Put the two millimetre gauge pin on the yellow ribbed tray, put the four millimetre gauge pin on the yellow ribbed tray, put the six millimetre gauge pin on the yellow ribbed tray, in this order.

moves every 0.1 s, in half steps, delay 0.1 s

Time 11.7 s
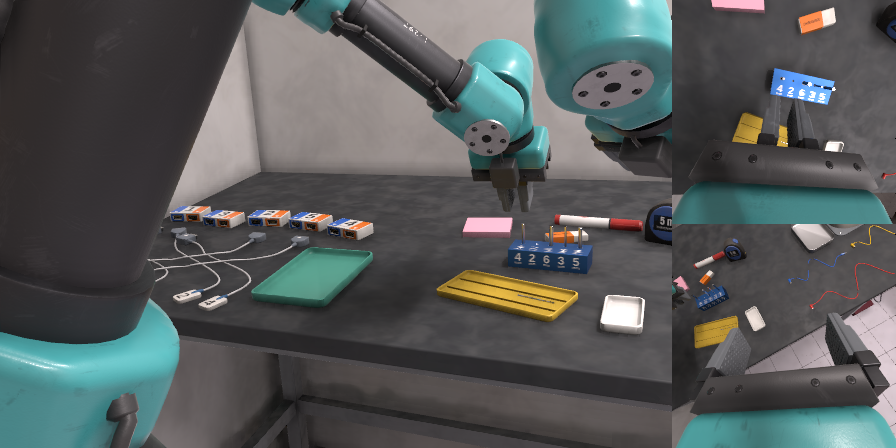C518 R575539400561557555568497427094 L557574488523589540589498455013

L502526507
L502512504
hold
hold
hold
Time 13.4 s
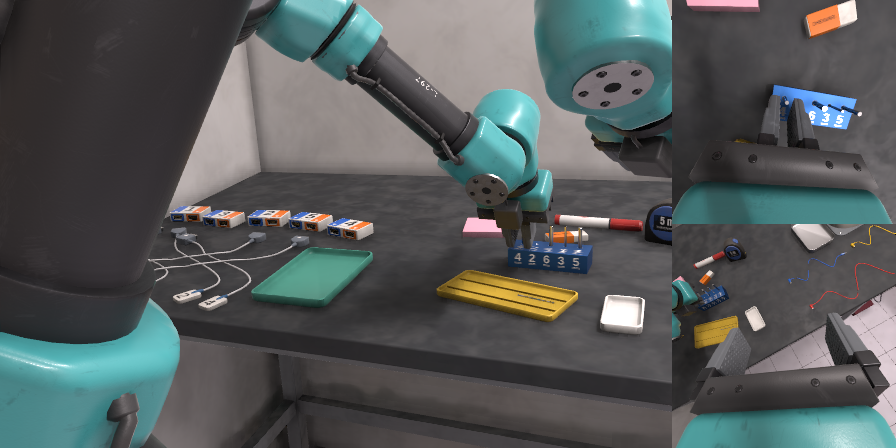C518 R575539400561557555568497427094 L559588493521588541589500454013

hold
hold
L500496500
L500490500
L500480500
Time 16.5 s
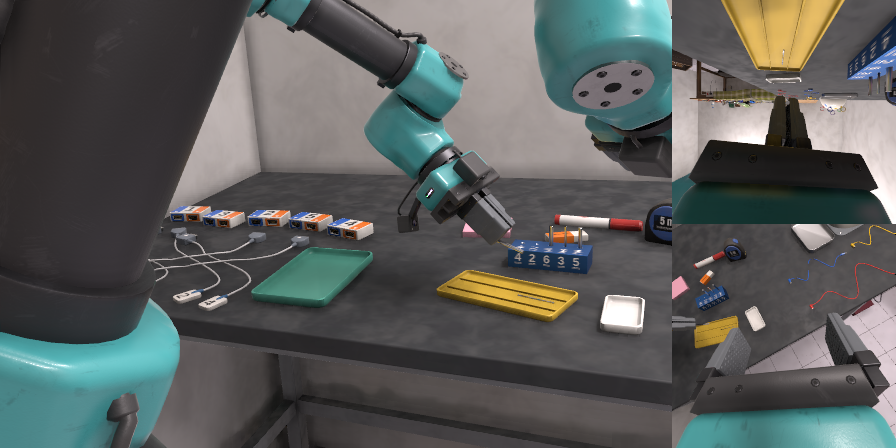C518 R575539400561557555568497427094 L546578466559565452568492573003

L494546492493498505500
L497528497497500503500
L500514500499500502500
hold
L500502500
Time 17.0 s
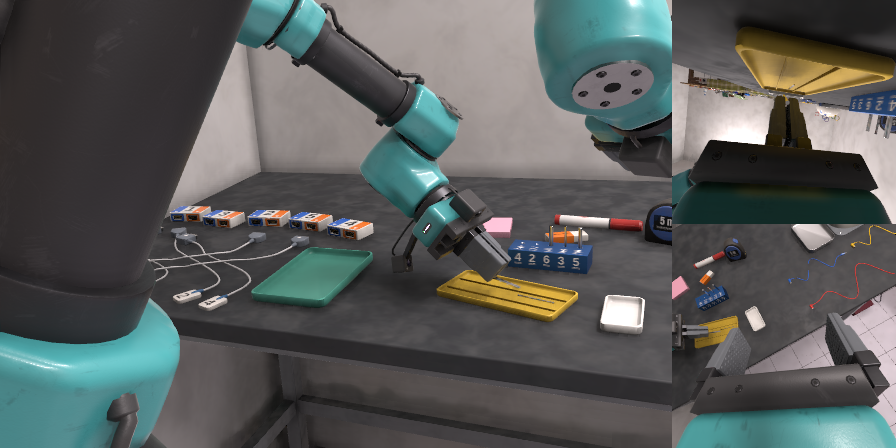C518 R575539400561557555568497427094 L545588464559562449566500575003

hold
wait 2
L500506500
L500512500
L500514500
L500512500
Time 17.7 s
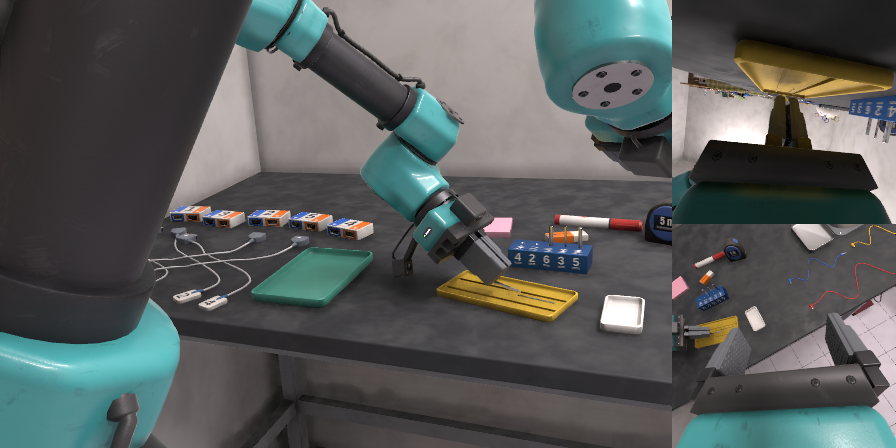C518 R575539400561557555568497427094 L545589464559562449566500575003

L500510500
L500506500500500500510
L500502500500500500506
hold
hold
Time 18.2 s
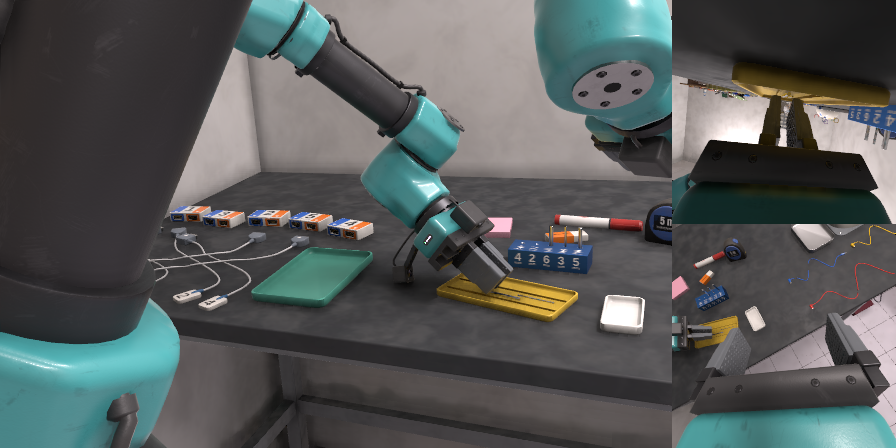C518 R575539400561557555568497427094 L545591464559562449566500576011

hold
hold
L500486500
L502468501503500497500
L508442506508502494500
L514422512515506492504
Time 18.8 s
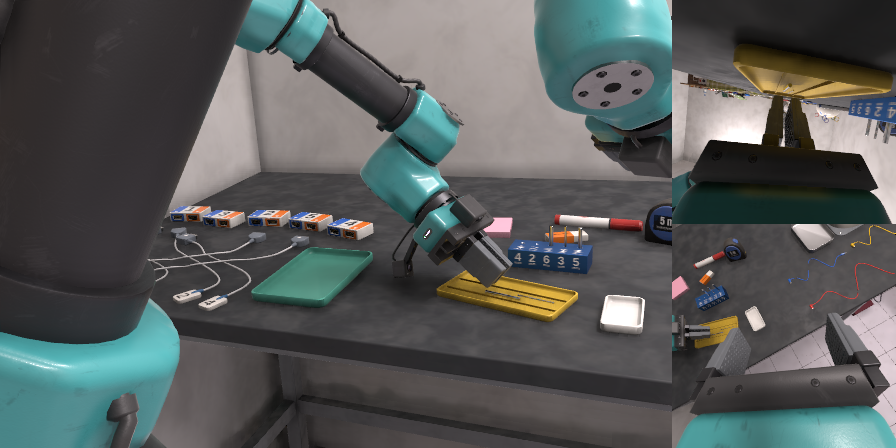C518 R575539400561557555568497427094 L545588464560562449566499576007

L523418517535520496500
L529430522554534501500
L534450521564542507500
L532468524569544511500
L529484522571544515500
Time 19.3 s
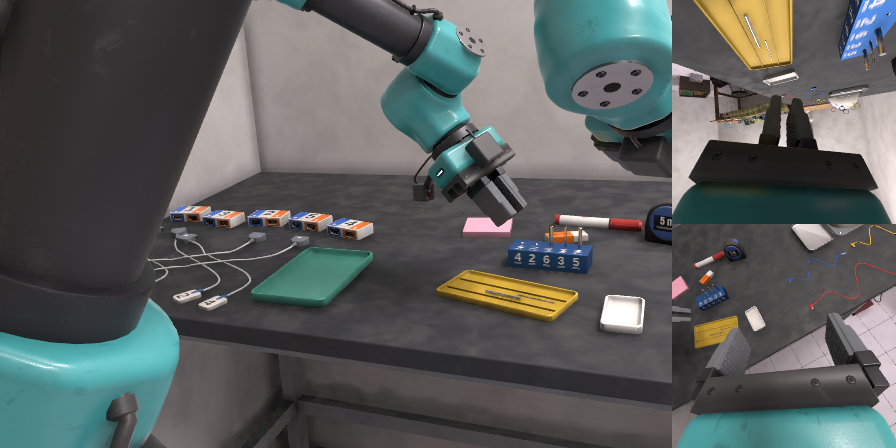C518 R575539400561557555568497427094 L551570469550578462581474553011

L529490525572544517500
L529498525571544518500
L526504528570544520500
L527510530570546520500
L528516535568546521500
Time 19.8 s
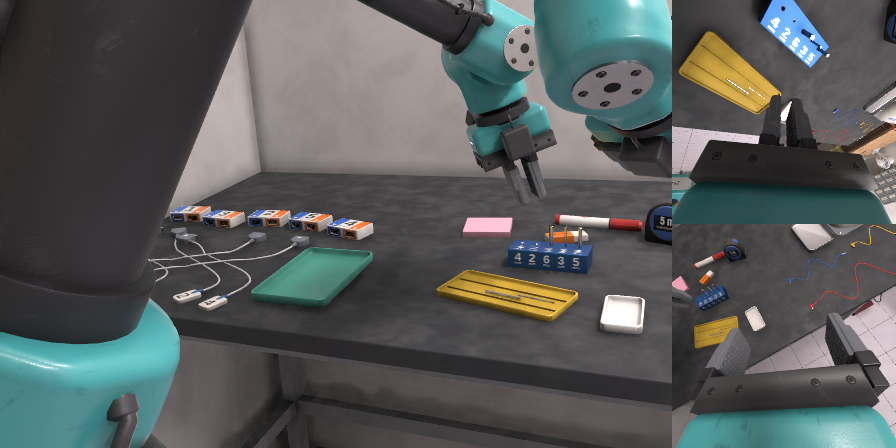C518 R575539400561557555568497427094 L558567475529596503596472496011

L528526532561544518500
L527534530551538514500
L521542525531524510500
L514548517515510504500
L508538512506502502500
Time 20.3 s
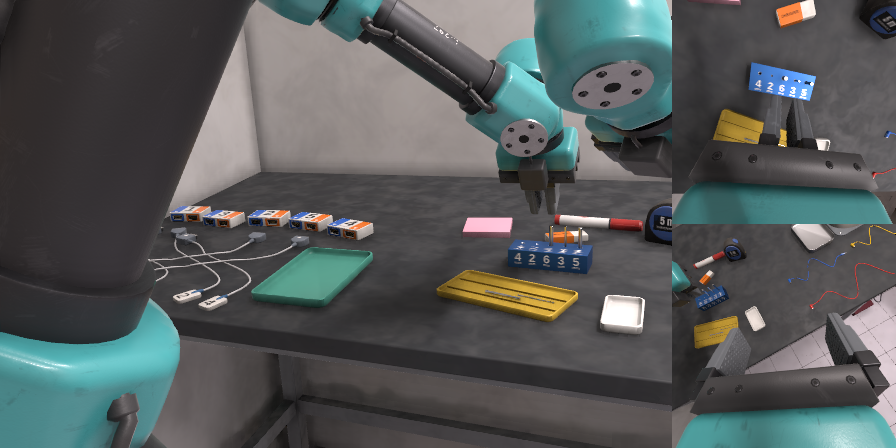C518 R575539400561557555568497427094 L565574483522589539589498455011

L505526507
L502510504
L499506502
hold
hold
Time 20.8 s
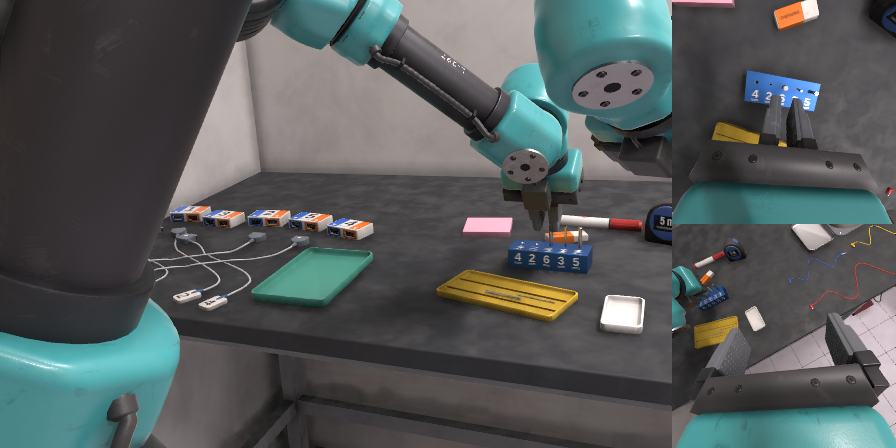C518 R575539400561557555568497427094 L566580485521588541589500454011

hold
L502514507500502500500
L505526512500504500500
L506532515
L507528511
L503524505
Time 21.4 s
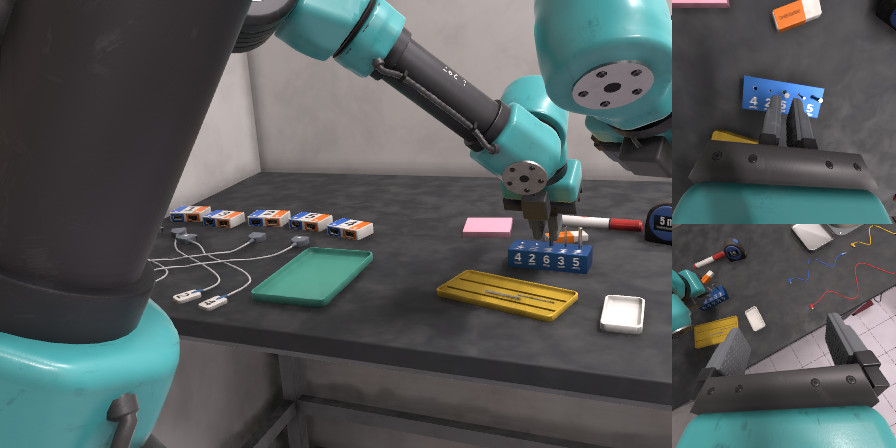C518 R575539400561557555568497427094 L567584487522588541588500452011

L502516501
hold
hold
L500500500500500500489
hold
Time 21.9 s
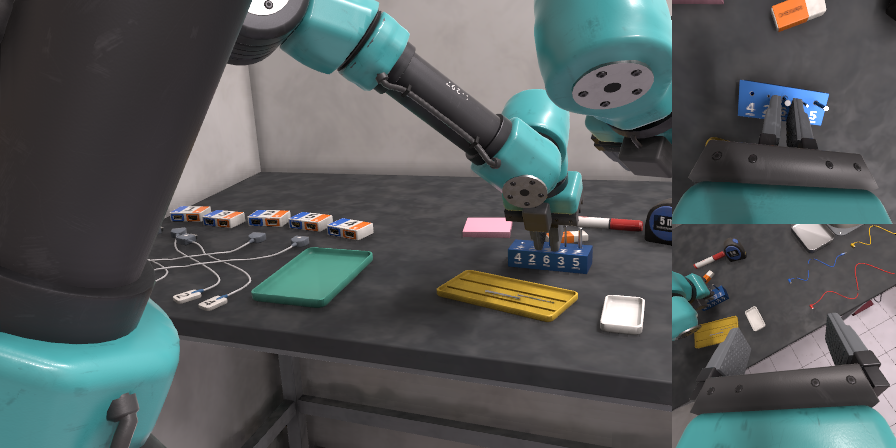C518 R575539400561557555568497427094 L568588488522588541588500452011

hold
hold
L500498500
L500494500
L500486500
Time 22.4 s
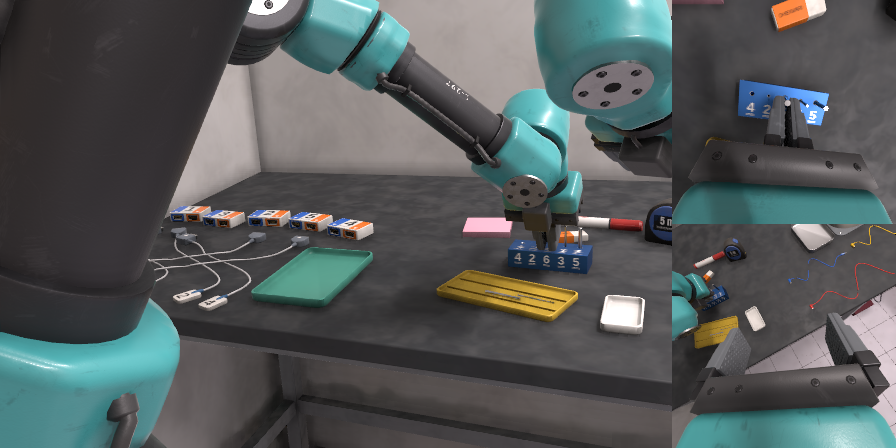C518 R575539400561557555568497427094 L568588488522588541588500452005

L500474500
L500462500
L500454500
L500454500
L500460500
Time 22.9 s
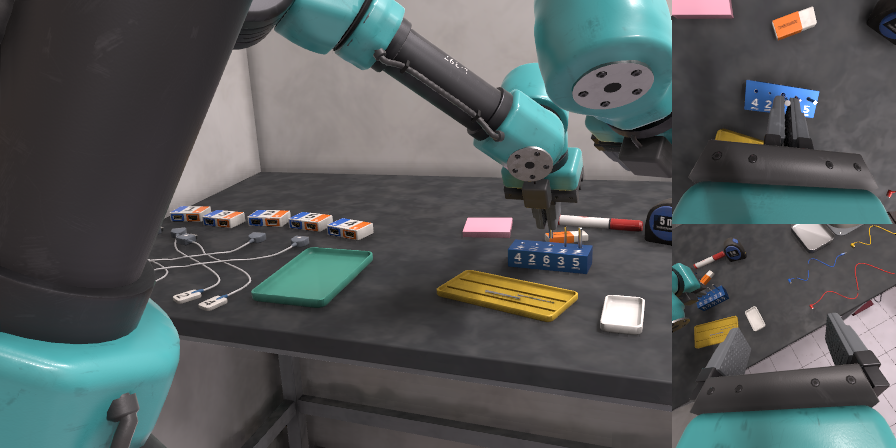C518 R575539400561557555568497427094 L567579488522588541588500452005

L500468500
L500484500
hold
hold
L493490496496498499500
